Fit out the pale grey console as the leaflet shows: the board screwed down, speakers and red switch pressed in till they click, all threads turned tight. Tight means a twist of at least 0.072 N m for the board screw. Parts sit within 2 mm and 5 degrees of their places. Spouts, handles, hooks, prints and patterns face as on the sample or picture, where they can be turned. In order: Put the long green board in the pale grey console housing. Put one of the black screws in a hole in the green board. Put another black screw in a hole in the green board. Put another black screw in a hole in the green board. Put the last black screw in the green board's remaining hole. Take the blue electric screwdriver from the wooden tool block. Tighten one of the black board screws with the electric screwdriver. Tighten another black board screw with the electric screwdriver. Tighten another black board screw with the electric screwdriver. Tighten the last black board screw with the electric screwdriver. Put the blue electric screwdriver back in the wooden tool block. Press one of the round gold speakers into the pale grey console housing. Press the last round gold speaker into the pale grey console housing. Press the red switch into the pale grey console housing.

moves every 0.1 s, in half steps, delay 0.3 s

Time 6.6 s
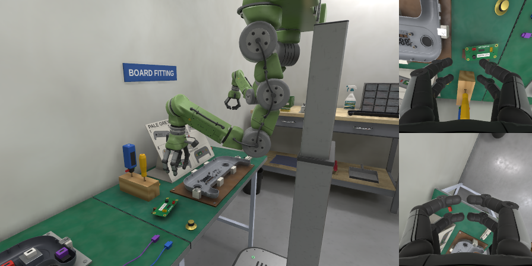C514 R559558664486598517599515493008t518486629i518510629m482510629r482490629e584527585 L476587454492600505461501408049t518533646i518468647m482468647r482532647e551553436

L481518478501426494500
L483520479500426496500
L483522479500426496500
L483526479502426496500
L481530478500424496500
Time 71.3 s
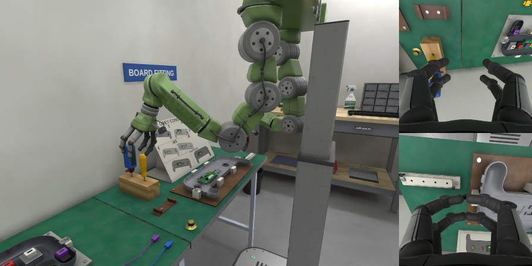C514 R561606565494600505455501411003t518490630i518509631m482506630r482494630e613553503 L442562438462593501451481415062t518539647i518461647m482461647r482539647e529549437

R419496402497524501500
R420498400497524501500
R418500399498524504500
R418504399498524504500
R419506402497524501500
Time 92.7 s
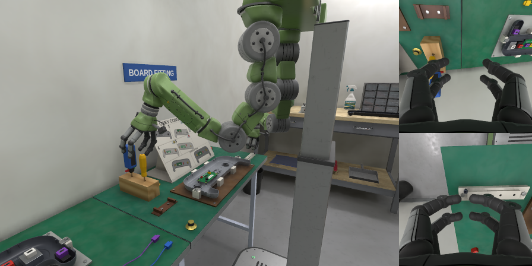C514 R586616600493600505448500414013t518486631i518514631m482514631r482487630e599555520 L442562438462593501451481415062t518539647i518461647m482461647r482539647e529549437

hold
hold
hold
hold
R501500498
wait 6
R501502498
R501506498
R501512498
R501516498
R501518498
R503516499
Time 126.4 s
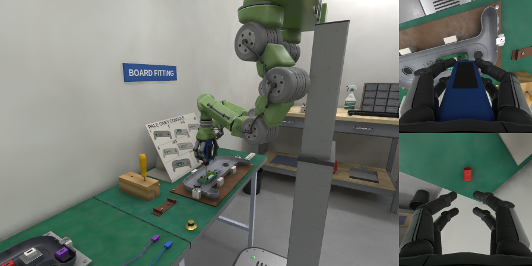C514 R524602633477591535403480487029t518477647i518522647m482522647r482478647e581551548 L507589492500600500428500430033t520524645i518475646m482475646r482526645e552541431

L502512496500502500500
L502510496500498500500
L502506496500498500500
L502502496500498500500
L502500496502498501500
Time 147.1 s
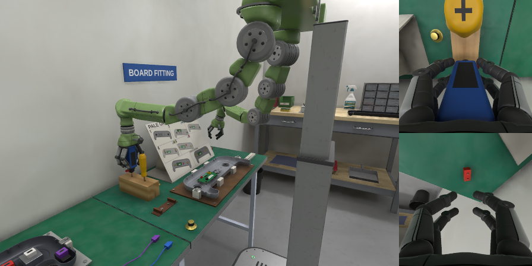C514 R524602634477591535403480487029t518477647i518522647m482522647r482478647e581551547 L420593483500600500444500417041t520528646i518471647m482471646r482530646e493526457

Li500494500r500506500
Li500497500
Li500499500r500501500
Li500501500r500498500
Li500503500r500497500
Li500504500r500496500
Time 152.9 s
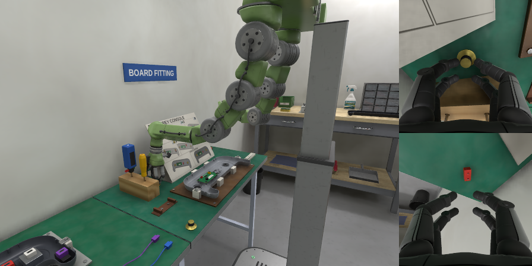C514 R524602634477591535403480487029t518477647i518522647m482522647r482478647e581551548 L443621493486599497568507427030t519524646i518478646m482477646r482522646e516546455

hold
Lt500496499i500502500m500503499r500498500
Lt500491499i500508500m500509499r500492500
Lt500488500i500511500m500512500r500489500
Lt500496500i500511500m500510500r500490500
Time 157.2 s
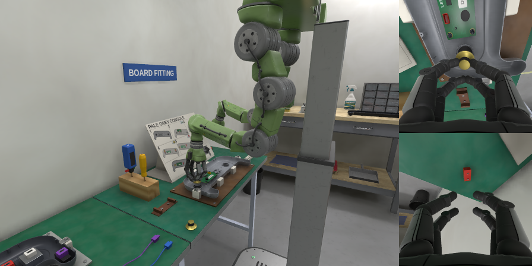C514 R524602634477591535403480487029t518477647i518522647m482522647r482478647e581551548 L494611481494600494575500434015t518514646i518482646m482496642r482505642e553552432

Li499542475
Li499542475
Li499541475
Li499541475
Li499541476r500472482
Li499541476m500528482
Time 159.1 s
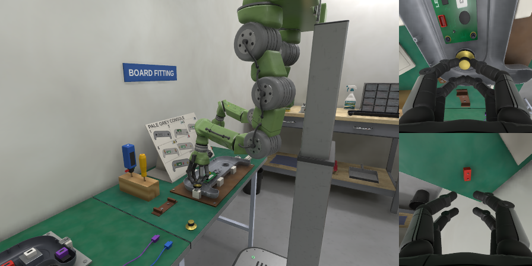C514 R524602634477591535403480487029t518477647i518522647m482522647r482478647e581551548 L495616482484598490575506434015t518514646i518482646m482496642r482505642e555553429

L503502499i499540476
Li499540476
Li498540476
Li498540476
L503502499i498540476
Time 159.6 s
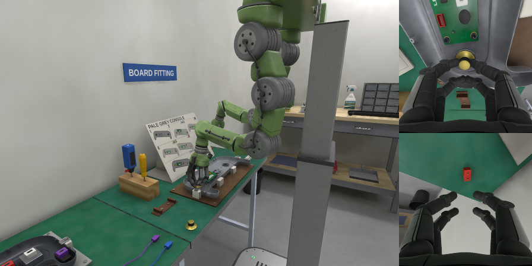C514 R524602634477591535403480487029t518477647i518522647m482522647r482478647e581551548 L495617482484598491575506434015t518514646i518482646m482496642r482505642e555553429

L503504499t501473485i498540476
L503508499i498540476
L503512497i498540476
L505516498i498540476r500472482
L504518500i498541476m500528481
L505522498t500472485i498541476r500472481
L507526499t500471484m500529480r500471480
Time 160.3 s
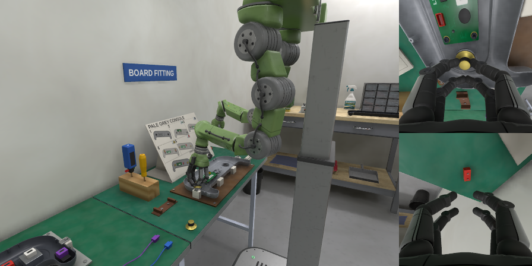C514 R524602633477591535403480487029t518477647i518522647m482522647r482478647e581551548 L495618482484598491575506434015t519514646i518482646m482496642r482505642e555553429

L507530499t500470483i500543474m500530479r500470479
L505532498i500543473m500531478r500469478
L506532496496500500500t500469482i500544472m500531477
Li500545471m500532476r500468476
Lr500467476
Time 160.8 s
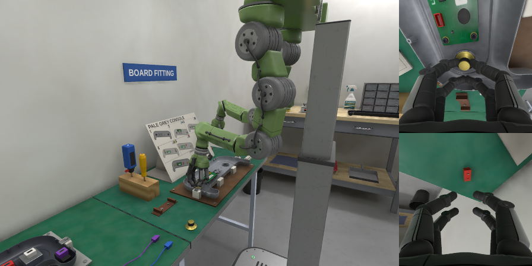C514 R524602633477591535403480487029t518477647i518522647m482522647r482478647e581550548 L495619482484598492575507434015t518513645i518482646m482496642r482505642e555553429

Lt500468482
hold
L505530498
L505528498
L505522498
L504514500
L504508500
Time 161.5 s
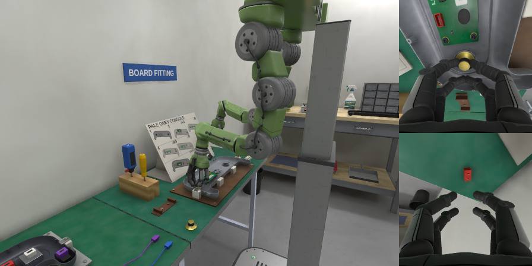C514 R524602633477591535403480487029t518477647i518522647m482522647r482478647e581551548 L495619482484598492575507435015t518513645i518482645m482496642r482505642e555553429

L504500500
L504496500
L504494502
L504492502t501469482i500544472m500532477r500469478
Lt501470482m500531478
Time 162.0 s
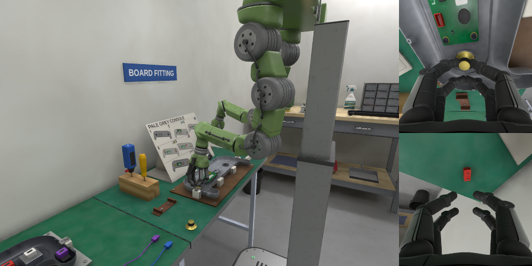C514 R524602634477591535403480487029t518477647i518522647m482522647r482478647e581551548 L495619482484598491575506434015t518513645i518483646m482496642r482505642e555553429

Lt500471483i500543473m500530479r500470479
Lt500471484i500542474m500529480r500471480
Lt500472484i500542475r500472481
L504496502t500485493i500523490m500516491r500484491
Lt501500500i500501500m500501500r500499500
Lt500501500i500499500m500499500r500501500
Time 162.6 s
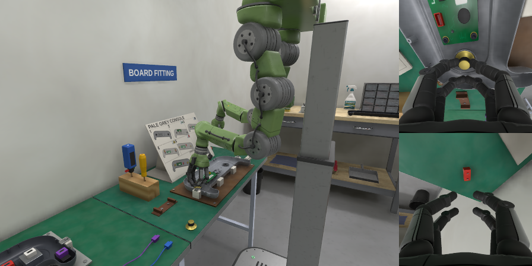C514 R524602634477591535403480487029t518477647i518522647m482522647r482478647e581551548 L495618482484598490575506434015t518513646i518482646m482496642r482505642e555553429

Lt500501500i500499500m500499500r500501500
Lt500501499i500499499m500499499r500501499
Lt500502499i500499499m500498499r500502499
Lt500508500i500493500m500487502r500512502
Lm500485503r500514503
Lt500506501i500496500m500487503r500513503
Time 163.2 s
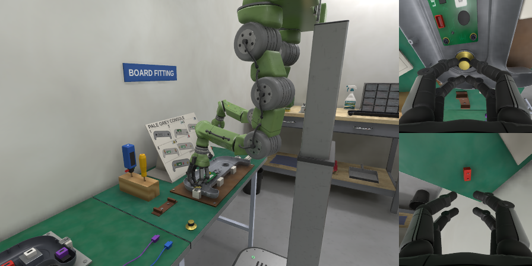C514 R524602634477591535403480487029t518477647i518522647m482522647r482478647e581551548 L495618482484598490575506434021t518516646i518479646m482493643r482508643e555553429

Li500501500m500492502
Li500501500r500504501
L501496498
L501490498
L499476497m500499500r500501500
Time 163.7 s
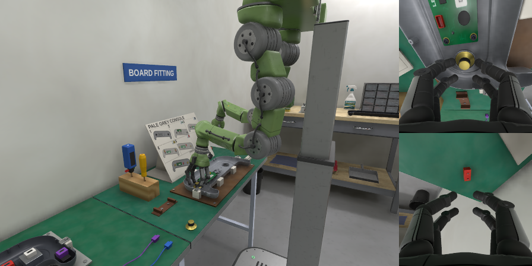C514 R524602634477591535403480487029t518477647i518522647m482522647r482478647e581551548 L495618482484598490575506434034t518524646i518474646m482477646r482523646e555553429

L496458494500498500500
L487446475499490497500
L474446446497478492500
L463456417492466490500
Re499500502 L459472396489458491500e497486521
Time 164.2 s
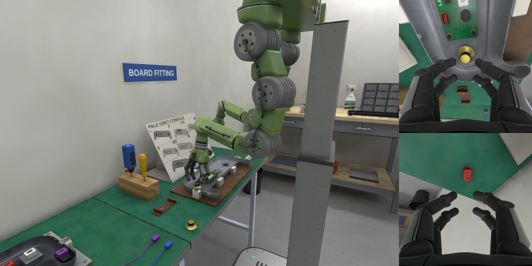C514 R524602634477591535403480487029t518477647i518522647m482522647r482478647e581551548 L495611481484598490576506435034t518525646i518475646m482475646r482525646e555552429

L464488380486452492500
L475496372483450494500
L487500369479452497500
L501504368478454501500
L515508371478454505500
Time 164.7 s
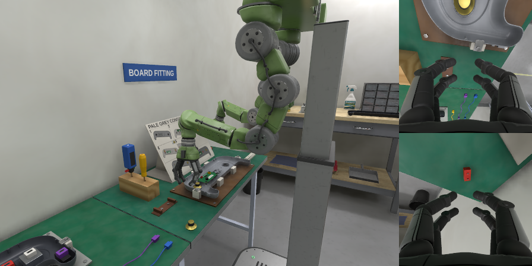C514 R524602634477591535403480487029t518477647i518522647m482522647r482478647e581551548 L487603460496598481592496460034t518525646i518475646m482475646r482525646e555550432

L528512376477458507500
L534518392479464508500
L537526414482474510500
L528530443488484508500
L518530471491492505500
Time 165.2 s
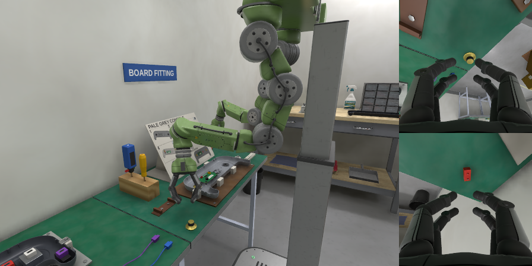C514 R524602634477591535403480487029t518477647i518522647m482522647r482478647e581551548 L489605424506593464600495505034t518525646i518475646m482475646r482525646e560549434

L508522488
hold
hold
hold
hold
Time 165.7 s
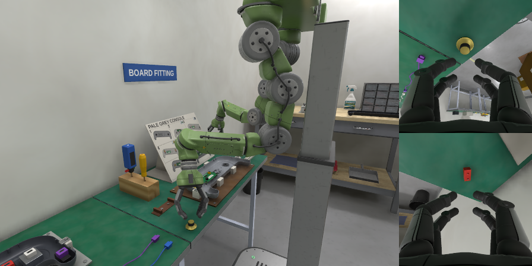C514 R524602634477591535403480487029t518477647i518522647m482522647r482478647e581551548 L494611414507591458599500515034t518525646i518475646m482475646r482525646e566550436

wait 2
L501506498
L500510500
L497516501
L497520501
L500524500
L501526498
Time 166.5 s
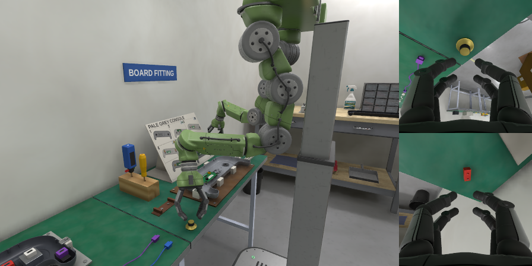C514 R524602634477591535403480487029t518477647i518522647m482522647r482478647e581551548 L494612414506590458599500515034t518525646i518475646m482475646r482525646e566550436

L503524499
L503518499
L500510500
L500506500
hold
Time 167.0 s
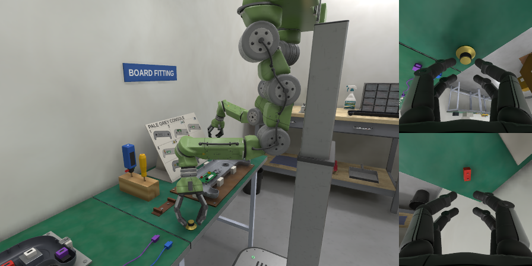C514 R524602634477591535403480487029t518477647i518522647m482522647r482478647e581551548 L493618414507590458599500515034t518525646i518475646m482475646r482525646e565551435

hold
hold
Lt500495500i500505500m500505500r500496500
Lt500489500i500511500m500511500r500490500
L501500498t500488500i500512500m500512500r500489500
Lt500495500i500505500m500505500r500491500
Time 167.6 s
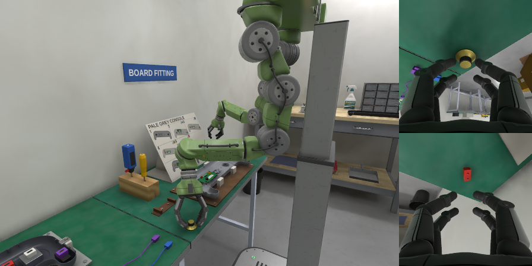C514 R524602634477591535403480487029t518477647i518522647m482522647r482478647e581551548 L493620414506590458599500515034t518524646i518475646m482475646r482525646e565552435

Lt500501499i500500499m500504500r500496500
Lt500492497i500511496m500508497r500493497
Lt500479491i500528487m500525488r500478488
Lt500469483i500542475m500536476r500465477
Lt500466480i500547469m500534475r500467476
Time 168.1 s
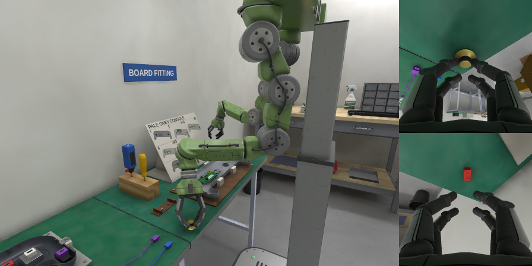C514 R524602634477591535403480487029t518477647i518522647m482522647r482478647e581551548 L493620414506590458599500515021t518517647i518481647m482486646r482513646e565552435

Lt500469482i500545471m500531478r500470479
Lt500470483i500543473m500529479r500471480
Lt500471484i500542474m500528480r500472481
Lt500472484i500542475m500528481r500473482
L502500496t500472485i500541476m500527482r500473483
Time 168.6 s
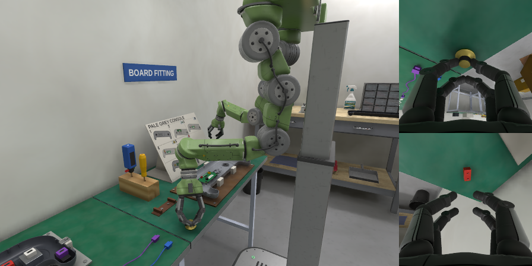C514 R524602634477591535403480487029t518477647i518522647m482522647r482478647e581551548 L493620414506591458599501515016t518514646i518482646m482496642r482505642e565552435

L503496497r500474483
L502484501501500498500
L498468505
L492458523504506495500t500473486i500540477m500526483r500474484
L487454549510516492500
L484454574515526487500
L486460595518534484500t500474486r500475484
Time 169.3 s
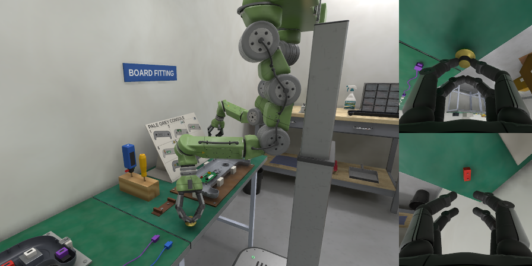C514 R524602634477591535403480487029t518477647i518522647m482522647r482478647e581551548 L493615415507591458599499515016t518514646i518482646m482496642r482505642e565551435

L489466607523542484500
L493472613525548483500i500539477
L500476616525552483500
L507478620526556486500
L512482618527558488500e476490504
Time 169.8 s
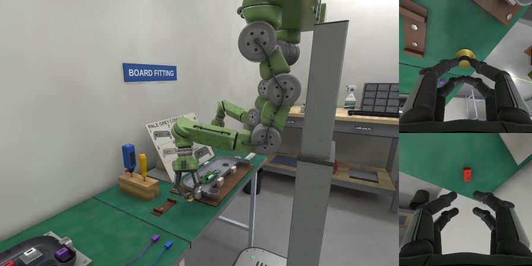C514 R524602634477591535403480487029t518477647i518522647m482522647r482478647e581551548 L489605438507595470598488485016t518514646i518482646m482496642r482505642e559550434

L518486616528562491500
L521488613527562495500
L527490609526564496500
L531490606525564498500
L533494605525566503500
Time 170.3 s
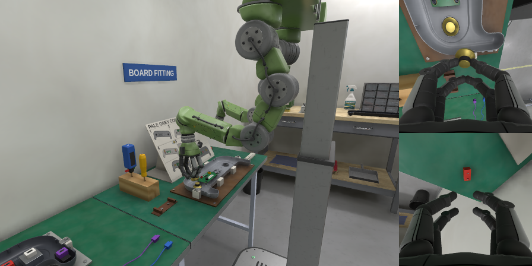C514 R524602634477591535403480487029t518477647i518522647m482522647r482478647e581550548 L491600469507599488575487435016t518514646i518482646m482496642r482505642e551548434

L537496602524566506500
L541496598523564508500
L544498597522566510500
L545500593521566512500
L548502592520564514500
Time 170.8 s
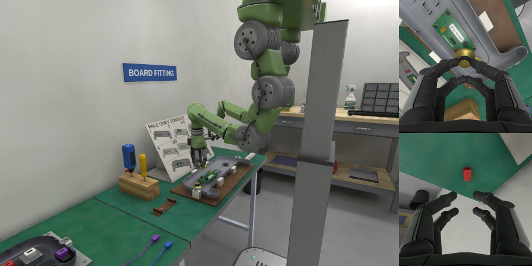C514 R524602634477591535403480487029t518477647i518522647m482522647r482478647e581550548 L500599497503600504526503404016t518514646i518482646m482496642r482505642e548549437

L550504589519564517500
L553506586518564519500
L556506585516564523500
L559508584513564524500
L560512580513564525500
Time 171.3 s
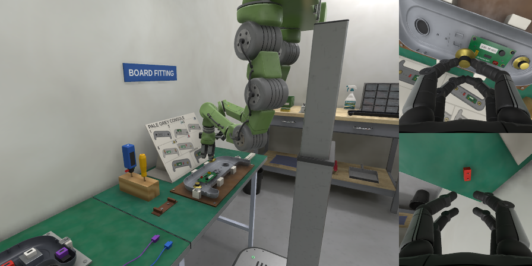C514 R524602634477591535403480487029t518477647i518522647m482522647r482478647e581550548 L511599522497598520468518407016t518514646i518482646m482496642r482505642e546550440

L562516576512562527500
L562520572511560529500
L557524563510554526500
L547528550507544523500
L534528531504530515500i499540476
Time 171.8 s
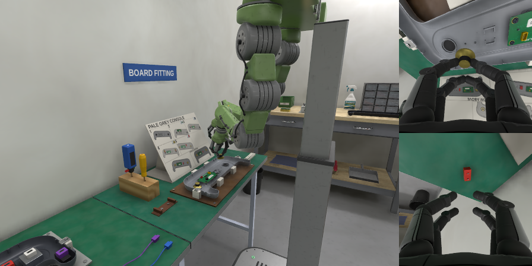C514 R524602634477591535403480487029t518477647i518522647m482522647r482478647e581550548 L526603544490594533420512441016t518514646i518482646m482496642r482505642e546551447

L519524515503516508500
L508516506503506503500
hold
hold
L502500496
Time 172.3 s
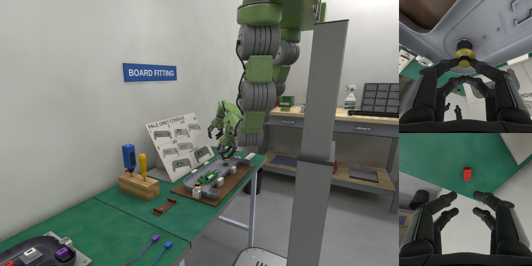C514 R524602634477591535403480487029t518477647i518522647m482522647r482478647e581550548 L535610554486591539406500467016t518514646i518482646m482496642r482505642e547551452

hold
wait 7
L499502497501500498500
L497508497502500495500
L497514497501500492500
L497518497501500492500
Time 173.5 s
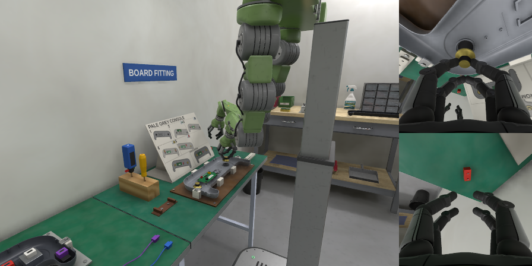C514 R524602634477591535403480487029t518477647i518522647m482522647r482478647e581550548 L536610554486591540406500467016t518514646i518482646m482496642r482505642e547551452

L498520499
L499522497
L501518498
L501512498
L501506498
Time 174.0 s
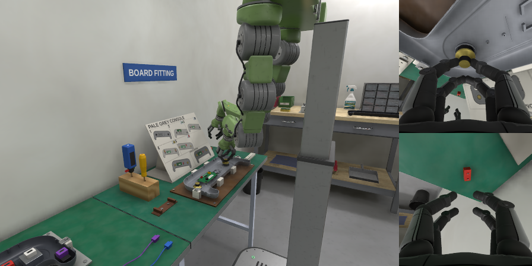C514 R524602634477591535403480487029t518477647i518522647m482522647r482478647e581550548 L535614554491591541406505467016t518514646i518482646m482496642r482505642e547552452

L499504497
hold
hold
L500504496
L500506496
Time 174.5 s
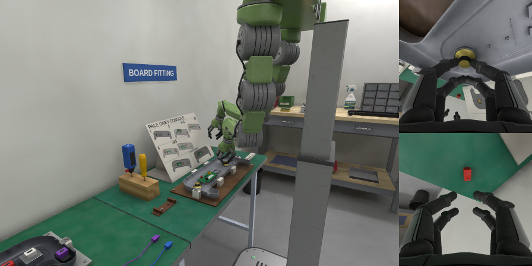C514 R524602634477591535403480487029t518477647i518522647m482522647r482478647e581550548 L535617554491591541406506467016t518514646i518482646m482496642r482505642e547552452

L501510494
L501514494
L501522492i499541476r500474484
L500528491
L501532489t500472485m500527482r500474483
L501536489498500499500
L501538489t501472484m500527481r500473482
L501540489t501475487i500537480m500523485r500477486
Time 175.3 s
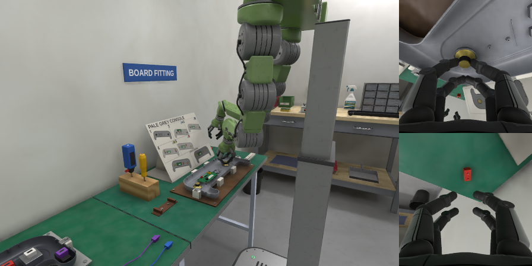C514 R524602633477591535403480487029t518477647i518522647m482522647r482478647e581550548 L535618554491590542406506467016t518514646i518482646m482496642r482505642e547552452

Lt501479491i500532485m500518490r500483491
Lt501483493i500526489m500512493r500488494
Lt501488496i500520493m500507497r500494498
Lt501493498i500513496m500501500r500500501
Lt501494499i500511498m500499501r500502501
hold
L502534490
L502528490
L501522492
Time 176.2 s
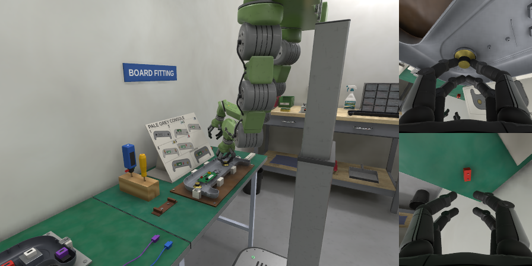C514 R524602633477591535403480487029t518477647i518522647m482522647r482478647e581550548 L535618554491590542406506467018t518514645i518480646m482493644r482508644e547552452

L501514492500500500500
L501506494
L502500495
L502494496t500492497i500514496m500502499r500498499
L502492496t500491496i500515495m500504498r500496498
L501492498t500490496i500516494m500505497r500495498
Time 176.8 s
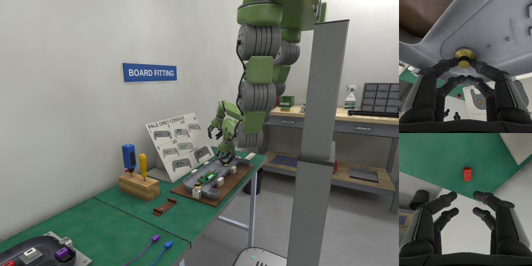C514 R524602634477591535403480487029t518477647i518522647m482522647r482478647e581550548 L535618554492591541406506468018t518515646i518480647m482493644r482508644e547552452

L501492498t500489495i500518493m500506497r500494497
Lt500488495i500519493m500506497r500493497
Lt500487495i500520492m500507497r500492497
Lt500486494i500521491m500509496r500492496
Lt500489496i500517494m500507497r500493497
Lt500496499i500506498m500502499r500498499
L501496498t500501500i500499500m500499500r500501500
Lt500501500i500499500m500499500r500502500
Lt500502500i500498500m500498500r500502500
L500500496t500502499i500498499m500497500r500502500
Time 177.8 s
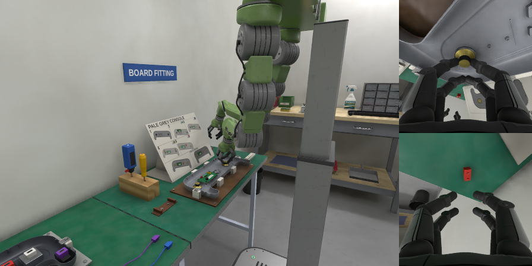C514 R524602634477591535403480487029t518477647i518522647m482522647r482478647e581550547 L535617554491591542406506467018t518515647i518481647m482494643r482507643e547552451

Lt500505499i500495499m500492501r500507501
Lt500507499i500494499m500486502r500513502
Lt500506500i500497500m500487502r500513502
Lm500490502r500509502
Lr500505501
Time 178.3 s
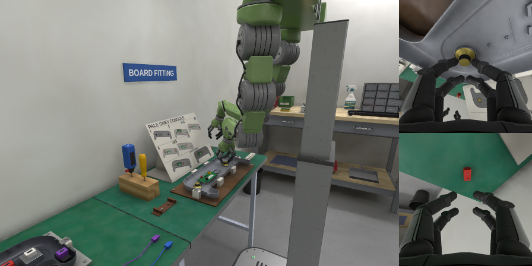C514 R524602634477591535403480487029t518477647i518522647m482522647r482478647e581550548 L535617554491591542406506467026t518519647i518477647m482490644r482511644e547552452

L501498498r500503501
L501492498
L501482498m500499500
L499466497
L497448497
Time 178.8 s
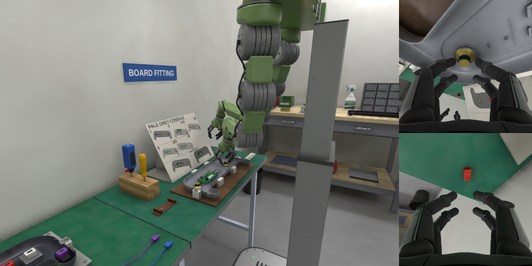C514 R524602634477591535403480487029t518477647i518522647m482522647r482478647e581550548 L535617554491591541406506467035t518525647i518474647m482476646r482524646e547552452

R499506497 L492424494500498500500
R495514498502500496500 L482406492498494499500
R484520497503500488500 L462396487498490499500
R474522499505500480500 L440396482499486497500
R470526499504500476500 L419410476499480497500
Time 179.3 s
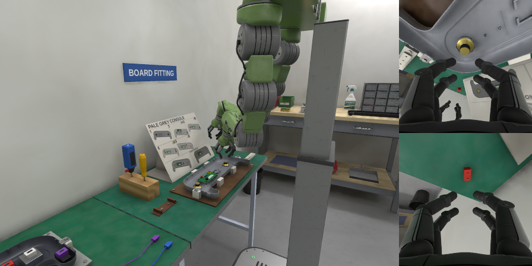C514 R524603634477591535403480487029t518477647i518522647m482522647r482478647e581550548 L534606554491591542406506467035t518525647i518474647m482475646r482525646e547551451

R470526498504500476500 L403426471499476497500
R481522498503500484500 L391442468498472499500
R493516497 L384454465498470499500
R500508496 L384468465498470499500
L388478467499472497500
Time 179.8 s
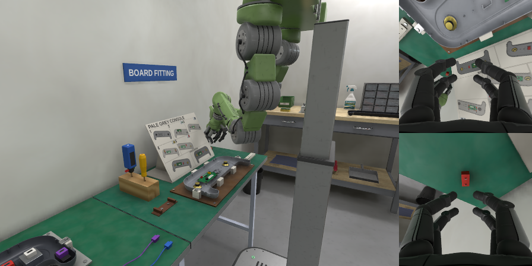C514 R518610634492592538401497487029t518477647i518522647m482522647r482478647e573546552 L517582549488591540412508454035t518525647i518474647m482475646r482525646e544548453

L402488469500476500500
L419494474500480500500
L447502482500486500500
L470504489500490500500
L488504492
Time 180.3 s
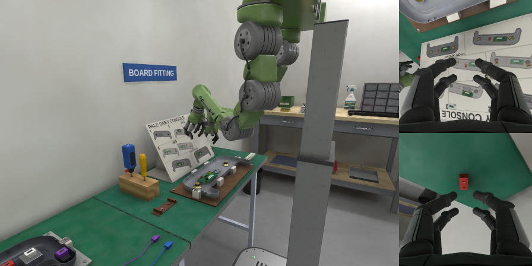C514 R517612634495592538401500487029t518477647i518522647m482522647r482478647e571545552 L488574541480591535426510434035t518525647i518474647m482475646r482525646e537545456

L497500497
hold
hold
hold
hold
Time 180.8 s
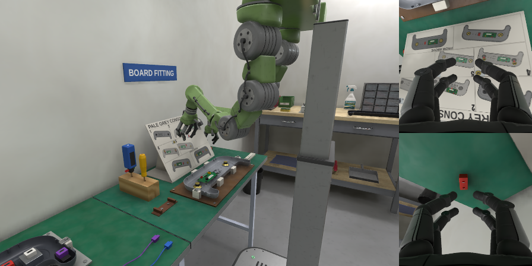C514 R517612634495592538401500487029t518477647i518522647m482522647r482478647e571545552 L480575538478592534431510428035t518525647i518474647m482475646r482525646e534545457

hold
R502502496
R503508497
R503514497
R503518497
R503522497
R503524497
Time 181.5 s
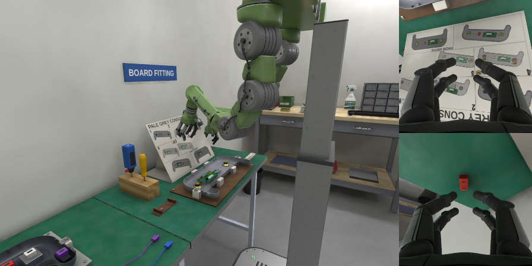C514 R517613634495592538401500487029t518477647i518522647m482522647r482478647e571545552 L480575539478592534431510428035t518525647i518474647m482475646r482525646e534545457

R501520498e496504505
R501516498e497506503 Le501496498
R501510498e497502503
R501502498
hold
